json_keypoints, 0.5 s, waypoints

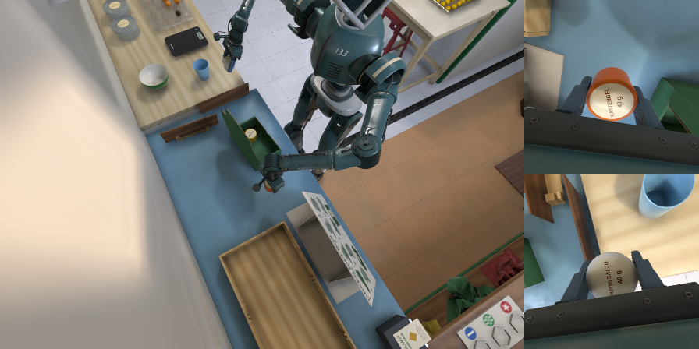R 384 -375 190, 40 -6 -91, -13 -99 1, 58. L 546 249 136, 1 1 -100, 0 -100 -1, 58. Base. Camera 770 525 1129, -20 -31 -93, -83 55 0
{"right": {"points": [335.1, -367.9, 299.5, 388.7, -336.8, 189.6, 378.5, -413.6, 190.3]}, "left": {"points": [545.5, 248.0, 256.0, 546.2, 209.9, 135.8, 546.2, 287.6, 136.3]}, "base": [0.0, 0.0, 0.000]}

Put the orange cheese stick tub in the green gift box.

{"right": {"points": [387.1, -290.5, 279.7, 438.2, -259.4, 169.7, 433.2, -331.1, 170.5]}, "left": {"points": [452.3, 179.3, 249.0, 452.6, 144.2, 128.8, 451.8, 216.1, 129.3]}, "base": [0.0, -0.1, 0.000]}
